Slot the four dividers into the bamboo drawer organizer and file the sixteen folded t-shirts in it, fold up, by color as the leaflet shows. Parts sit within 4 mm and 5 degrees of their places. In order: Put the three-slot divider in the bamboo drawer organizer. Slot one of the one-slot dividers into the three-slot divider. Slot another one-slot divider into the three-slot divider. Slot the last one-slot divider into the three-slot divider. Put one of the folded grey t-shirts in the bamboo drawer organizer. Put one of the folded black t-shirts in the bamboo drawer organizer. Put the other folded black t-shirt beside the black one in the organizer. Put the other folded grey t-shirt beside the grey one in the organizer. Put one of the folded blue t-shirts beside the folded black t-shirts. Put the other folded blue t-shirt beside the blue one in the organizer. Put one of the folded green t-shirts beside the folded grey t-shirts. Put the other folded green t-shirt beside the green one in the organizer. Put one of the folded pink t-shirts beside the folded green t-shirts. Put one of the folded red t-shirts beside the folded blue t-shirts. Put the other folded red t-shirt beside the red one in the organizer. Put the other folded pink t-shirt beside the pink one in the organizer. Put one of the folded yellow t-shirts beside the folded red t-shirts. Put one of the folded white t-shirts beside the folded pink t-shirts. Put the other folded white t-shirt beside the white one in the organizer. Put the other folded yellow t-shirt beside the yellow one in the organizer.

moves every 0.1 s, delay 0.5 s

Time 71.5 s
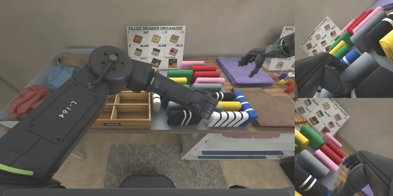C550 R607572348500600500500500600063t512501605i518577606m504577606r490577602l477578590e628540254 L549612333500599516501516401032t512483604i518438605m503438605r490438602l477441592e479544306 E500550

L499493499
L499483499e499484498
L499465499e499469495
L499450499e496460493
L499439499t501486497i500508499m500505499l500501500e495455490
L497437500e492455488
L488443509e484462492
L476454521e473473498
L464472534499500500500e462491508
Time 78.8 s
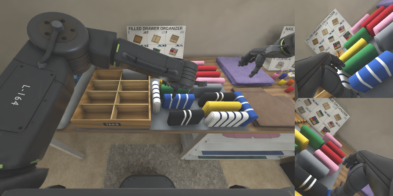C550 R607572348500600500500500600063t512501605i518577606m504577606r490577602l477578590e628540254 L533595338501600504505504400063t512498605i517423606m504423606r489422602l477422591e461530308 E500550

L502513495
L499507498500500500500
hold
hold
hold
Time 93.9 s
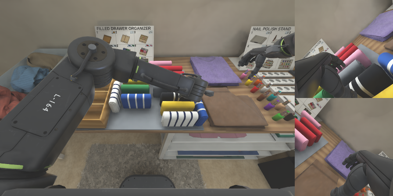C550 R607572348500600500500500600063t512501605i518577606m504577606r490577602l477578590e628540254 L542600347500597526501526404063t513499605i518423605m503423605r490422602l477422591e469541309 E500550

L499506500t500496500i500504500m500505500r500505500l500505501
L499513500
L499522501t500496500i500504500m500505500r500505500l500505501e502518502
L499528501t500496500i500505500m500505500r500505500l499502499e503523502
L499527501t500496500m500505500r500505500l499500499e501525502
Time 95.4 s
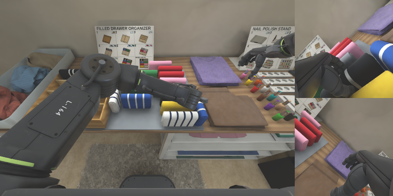C550 R607572348500600500500500600063t512501605i518577606m504577606r490577602l477578590e628540254 L542612348499597526502526403038t513488605i518437606m504437605r490437602l477434592e470551309 E500550

Lt501484498i499507498m500505499
Lr500503499
Li500508499l500501500
Lm500505499
hold
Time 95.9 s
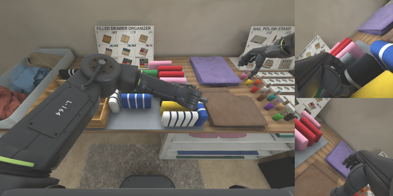C550 R607572348500600500500500600063t512501605i518577606m504577606r490577602l477578590e628540254 L542612348499597526502526403035t513487604i518440606m504439605r489439602l477442592e470551309 E500550

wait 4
L498501500
hold
hold
L499501499
hold
L499499499
L499492499
L499482499e499482499
L499465499e498470498
L499450499e496459496
L499439499t499486497r501501500e495453493
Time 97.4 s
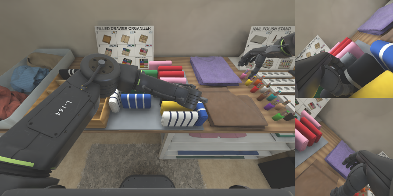C550 R607572348500600500500500600063t512501605i518577606m504577606r490577602l477578590e628540254 L542612348499597526502526403033t513485605i518440606m503440605r489440602l477444592e470551309 E500550

L496437499e493452491
L483443503e481458493
L467454507e467465495
L451472511e456466494
L440488514499501500500e452465490
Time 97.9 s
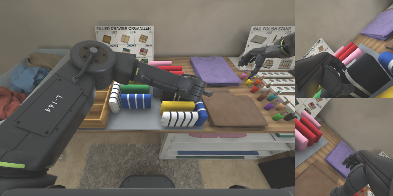C550 R607572348500600500500500600063t512501605i518577606m504577606r490577602l477578590e628540254 L541599348499597526502526403033t513485605i518440606m503440605r489440602l477444592e469543309 E500550

L435497515e449472490
L433500515e445484491
L434500514e444494492
L434500515e444499490
L434500515e445502487
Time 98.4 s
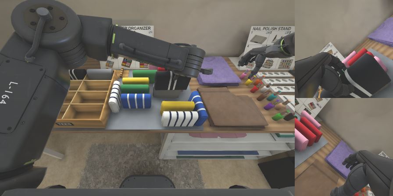C550 R607572348500600500500500600063t512501605i518577606m504577606r490577602l477578590e628540254 L527578351500597526502526403033t513486604i518440606m503440605r490440602l477444592e454522305 E500550

L434500515e444508485
L434500514
L434501515
L434501515
L434500515e458509475
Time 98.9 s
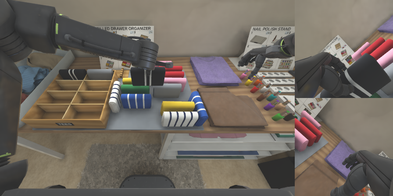C550 R607572348500600500500500600063t512501605i518577606m504577606r490577602l477578590e628540254 L501578358500597525501525403033t512486604i518440606m503440605r490440602l477444592e434518302 E500550

L434500515e462508474
L434500514e466508474
L434501514e470510476
L434500515500500501500e473512477
L435500515e475519480
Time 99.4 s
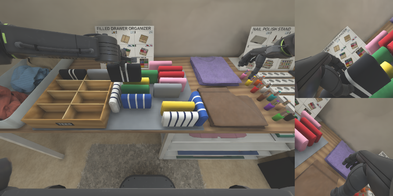C550 R607572348500600500500500600063t512501605i518577606m504577606r490577602l477578590e629540254 L472578365500597525501525403033t512486604i518440606m503440605r490440602l477444592e410523294 E500550

L434500515e479518482
L434500515500500500500e483514484
L435500514e488509487
L435500514500500500500
L435500514
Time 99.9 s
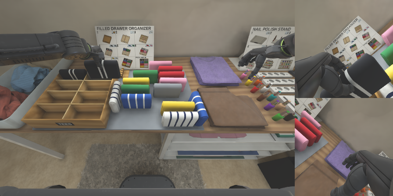C550 R607572348500600500500500600063t512501605i518577606m504577606r490577602l477578590e629540254 L443578372499597525501525403033t512486604i518440606m503440605r490440602l477444592e395528283 E500550

L435500515
L436500515
L438500514
L442502513500500501500
L458508509e507509514
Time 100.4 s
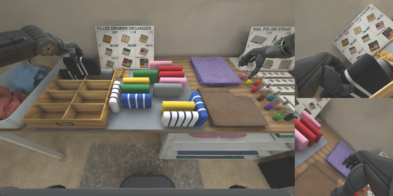C550 R607572348500600500500500600063t512501605i518577606m504577606r490577602l477578590e629540254 L414578379500597524500524403033t512486604i518440606m503440605r490440602l477444592e387535276 E500550

L475513505e506507511
L490511502e504503506
hold
Lt501486497i500507498r499502500
hold
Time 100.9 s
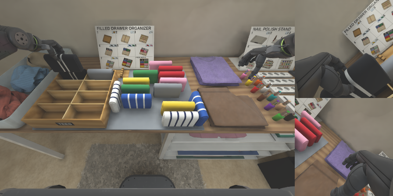C550 R607572348500600500500500600063t512501605i518577606m504577606r490577602l477578590e629540254 L386578386500597524500524403033t512486604i518440606m503440605r490440602l477444592e387540278 E500550

hold
hold
hold
L502500498
hold
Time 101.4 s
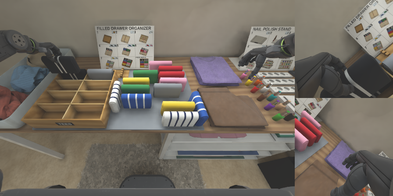C550 R607572348500600500500500600063t512501605i518577606m504577606r490577602l477578590e629540254 L382582387499597524500524403033t513486604i518440605m503440605r489440602l477444592e388542280 E500550

hold
Lt500486498r500503499
L501499498500501499500
hold
L500501499
L500508499501500501500
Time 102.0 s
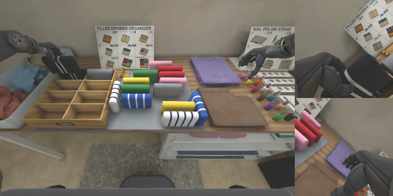C550 R607572348500600500500500600063t512501605i518577606m504577606r490577602l477578590e629540254 L382582387499597524500524403033t513485604i518440605m503440605r489440602l477444592e388542280 E500550

L500516499
L501526498501500502500
L501533498
L500537498501500501500
L500539498
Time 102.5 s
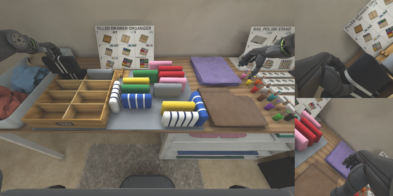C550 R607572348500600500500500600063t512501605i518577606m504577606r490577602l477578590e629540254 L382581387500597524499524403033t513486605i518441605m503440605r489441602l477444592e388542280 E500550

L500540497e502513504
L500540497e503514506
L500534497e503512505
L500526498e503510504
L501514498e502505503
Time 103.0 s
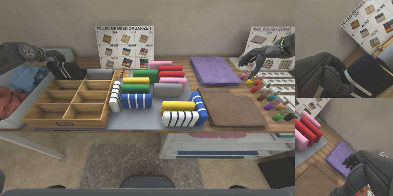C550 R607572348500600500500500600063t512501605i518577606m504577606r490577602l477578590e629540254 L382593387498597525499525403033t513486605i518441605m503440605r489441602l477444592e388547280 E500550

Le501501502
hold
hold
hold
Lt499493499i500503499m500502499r500501500
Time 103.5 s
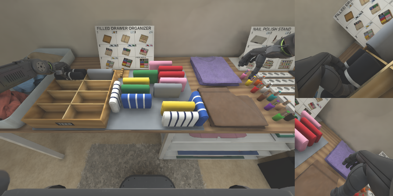C550 R607572348500600500500500600063t512501605i518577606m504577606r490577602l477578590e629540253 L382609386498597525499525403033t513486605i518441605m503440605r489441602l477444592e389553281 E500550

L500500499t500499500i500501500m500501500r500501500
L500497499t500501500i500499500m500499500r500499500l500499500
L500494498t500501500i500498500m500498500r500498500l500498500
L500487498t500502500i500497500m500497500r500497500l500497500
L501480498t500503500i500497500m500497500r500496500l500496500
L507468498t500507500i500491500m500491500r500490500l500487500
L516462496t500511499i500486500m500486500r500486500l500481499
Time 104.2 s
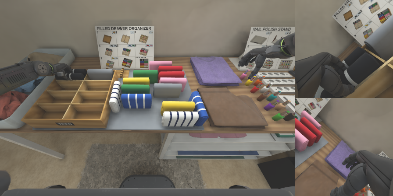C550 R607572348500600500500500600063t512501605i518577606m504577606r490577602l477578590e629540254 L382610386498597525499525403034t513487605i518440605m503440605r489440602l477444592e389553282 E500550

L533470494t500508500r501487500
L549484491l500492498
L560495490501501500500m500497500
L564499490
L564500490501500499500
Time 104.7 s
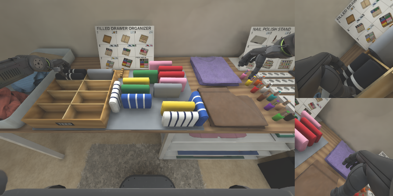C550 R607572348500600500500500600063t512501605i518577606m504577606r490577602l477578590e629540254 L384601386498597525499525403046t513492605i518433605m503433605r489433602l477434592e388550280 E500550

L564501489501500499500
L564501489l499497499
L564501489
L564501490e516495519
L564501490501500499500e520493522
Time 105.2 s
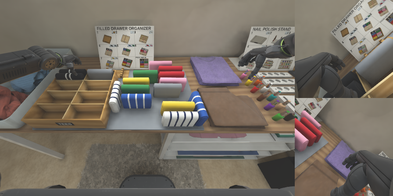C550 R607572348500600500500500600063t512501605i518577606m504577606r490577602l477578590e629540254 L406595383498596526498526403063t513499605i518424605m503423605r490422602l478424591e387543278 E500550

L564501490
L564501490501501499500
L563501490
L563501489e533496527
L563501489e538495528
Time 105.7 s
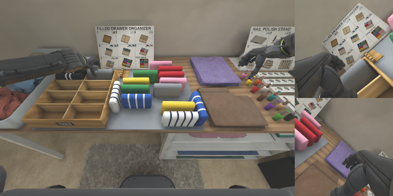C550 R607572348500600500500500600063t512501605i518577606m504577606r490577602l477578590e629540254 L435595379498596527499527404063t513499605i518424605m503423605r490422602l477422591e391543283 E500550

L564500489501500500500e539495526
L564500490e542497525
L563501490501500499500e546494523
L563501490e550493521
L563501489501501499500e552494518
